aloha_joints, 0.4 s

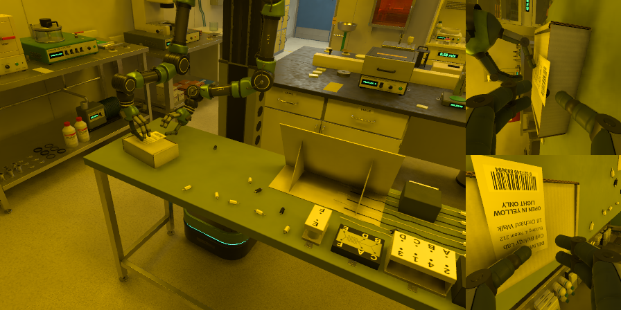R joints -2 9 87 0 -95 -83, 527 -121 946, 6 64 -77, 7 77 64, 30, tips 0 -24 145, 12 23 147, -12 23 146. L joints -70 -5 84 -36 -65 75, 394 -110 930, 97 -11 -24, -24 3 -97, 30, tips 0 24 145, 12 -23 147, -12 -23 146. Torso joints 793. Base. Camera 1369 829 1608, -74 -43 -52, -52 85 4
[-1.216, -0.094, 1.457, -0.625, -1.132, 1.311, 0.23, 0.000, 0.024, 0.145, 0.012, -0.023, 0.147, -0.012, -0.023, 0.146, -0.027, 0.150, 1.510, -0.004, -1.659, -1.450, 0.24, 0.000, -0.024, 0.145, 0.012, 0.023, 0.147, -0.012, 0.023, 0.146, 0.793, 0.000, 0.000, 0.000]

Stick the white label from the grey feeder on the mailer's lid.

[-1.185, -0.077, 1.427, -0.621, -1.104, 1.290, 0.18, 0.000, 0.021, 0.145, 0.012, -0.019, 0.147, -0.012, -0.020, 0.146, -0.026, 0.151, 1.499, -0.003, -1.653, -1.451, 0.32, 0.000, -0.035, 0.147, 0.012, 0.023, 0.147, -0.012, 0.023, 0.146, 0.793, 0.000, 0.000, 0.000]
